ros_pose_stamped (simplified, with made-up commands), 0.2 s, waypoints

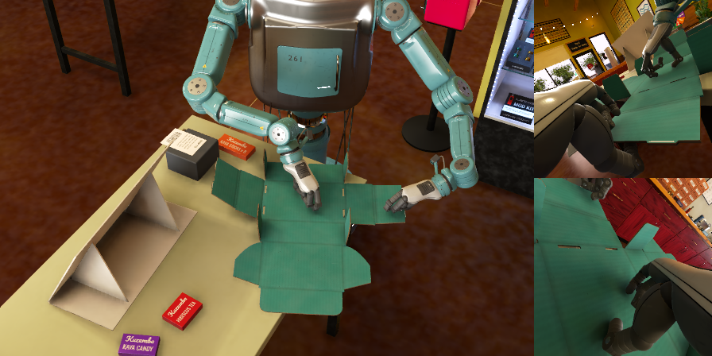R 569 17 -1, 1 1 -100, 82 57 1, 28, tips 16 17 107, 16 77 107, 6 44 74. L 584 258 1, 5 -54 -84, -57 68 -47, 29, tips 16 -17 107, 16 -77 107, 6 -44 74. Base. Camera 1859 26 1385, -70 -7 -71, -9 100 -1
right_pose: {position: {x: 0.5693, y: 0.0172, z: -0.0008}, orientation: {x: 0.466, y: 0.885, z: 0.004, w: 0.001}}
right_gripper: {position: 0.0284}
right_thumb: {thumb_x: 0.0158, thumb_y: 0.0168, thumb_z: 0.1066}
right_index: {index_x: 0.0161, index_y: 0.0767, index_z: 0.1075}
right_middle: {middle_x: 0.0064, middle_y: 0.0436, middle_z: 0.0739}
left_pose: {position: {x: 0.5842, y: 0.2580, z: 0.0013}, orientation: {x: 0.293, y: -0.913, z: 0.276, w: 0.059}}
left_gripper: {position: 0.0287}
left_thumb: {thumb_x: 0.0162, thumb_y: -0.0167, thumb_z: 0.1069}
left_index: {index_x: 0.0160, index_y: -0.0771, index_z: 0.1074}
left_middle: {middle_x: 0.0061, middle_y: -0.0437, middle_z: 0.0740}
base: {forward: 0.0000, left: 0.0000, turn_left: 0.000}

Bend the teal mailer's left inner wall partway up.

right_pose: {position: {x: 0.5684, y: 0.0159, z: -0.0068}, orientation: {x: 0.467, y: 0.885, z: 0.003, w: 0.000}}
right_gripper: {position: 0.0302}
right_thumb: {thumb_x: 0.0164, thumb_y: 0.0149, thumb_z: 0.1066}
right_index: {index_x: 0.0158, index_y: 0.0771, index_z: 0.1078}
right_middle: {middle_x: 0.0064, middle_y: 0.0436, middle_z: 0.0736}
left_pose: {position: {x: 0.5825, y: 0.2578, z: 0.0016}, orientation: {x: 0.293, y: -0.913, z: 0.276, w: 0.060}}
left_gripper: {position: 0.0298}
left_thumb: {thumb_x: 0.0162, thumb_y: -0.0160, thumb_z: 0.1069}
left_index: {index_x: 0.0160, index_y: -0.0772, index_z: 0.1082}
left_middle: {middle_x: 0.0065, middle_y: -0.0431, middle_z: 0.0733}
base: {forward: -0.0004, left: -0.0004, turn_left: -0.001}
